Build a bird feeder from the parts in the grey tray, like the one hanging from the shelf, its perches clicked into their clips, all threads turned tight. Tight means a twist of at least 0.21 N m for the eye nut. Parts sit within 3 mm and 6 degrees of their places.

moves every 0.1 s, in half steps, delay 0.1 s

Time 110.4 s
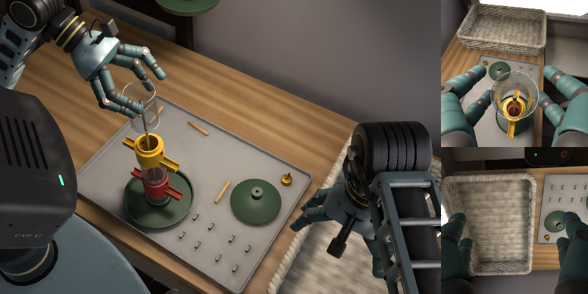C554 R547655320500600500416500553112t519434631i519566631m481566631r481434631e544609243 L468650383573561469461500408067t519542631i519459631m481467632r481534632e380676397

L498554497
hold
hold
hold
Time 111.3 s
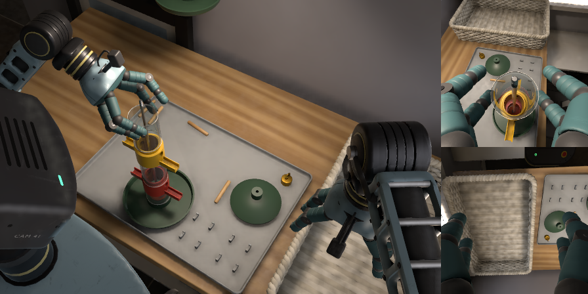C554 R547655320500600500416500553112t519434631i519566631m481566631r481434631e544609244 L468663383573562469461500408067t519542631i519459631m481467632r481534632e374683392

L497512500
L497512500
L499510498
L499508498
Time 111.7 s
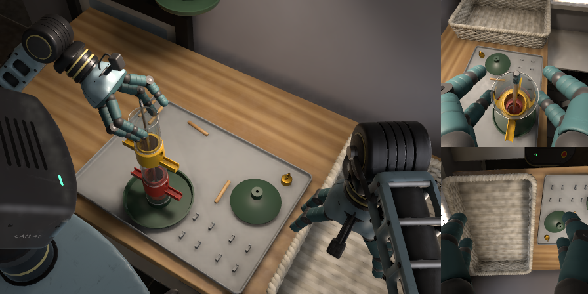C554 R547655320500600500416500554112t519434631i519566631m481566631r481434631e544609244 L468665384573562469461500408067t519542631i519459631m481467632r481534632e373684391

L498506497
hold
L499502498
L499502498
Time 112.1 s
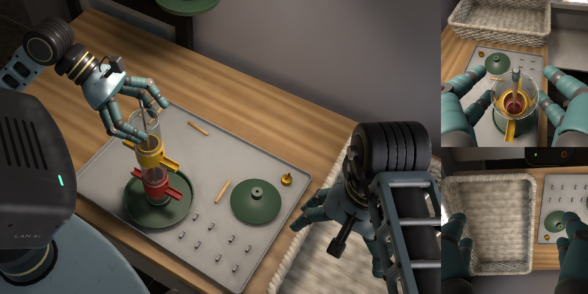C554 R547655320500600500416500554112t519434631i519566631m481566631r481434631e544609244 L468666384573562469461500408067t519542631i519459631m481467632r481534632e372684390

hold
hold
Lm500511499r500489499
L497500500m500504500r500496500
Lt500501500i500499500m500499500r500501500
Lm500498500r500502500
Lt500499500i500501500
Li500501500
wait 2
L473476508502496499500e493494500
